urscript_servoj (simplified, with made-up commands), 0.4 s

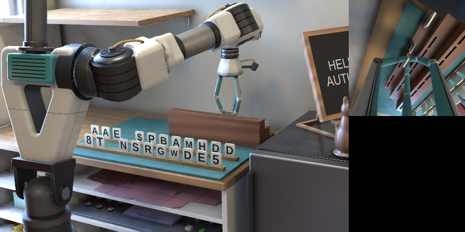R joints 114 28 -123 54 -64 78 25, 739 -208 77, 0 0 -100, -100 9 0, 0, tips 0 -8 199, 4 4 199, -4 4 199. Torso joints 230. Base. Camera -1032 -937 615, 85 46 -27, 46 -89 -5
servoj([1.9924, 0.4959, -2.1392, 0.9481, -1.1211, 1.3613, 0.4325])
rq_move(255)
set_thumb([0.000, -0.008, 0.199])
set_index([0.004, 0.004, 0.199])
set_middle([-0.004, 0.004, 0.199])
set_torso([0.230])
set_base([0.000, 0.000, 0.0000])

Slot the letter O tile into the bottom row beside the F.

servoj([1.9731, 0.4903, -2.1384, 0.9372, -1.1219, 1.3520, 0.4246])
rq_move(232)
set_thumb([0.000, 0.008, 0.192])
set_index([-0.014, -0.010, 0.190])
set_middle([0.014, -0.009, 0.190])
set_base([0.000, 0.000, -0.0002])
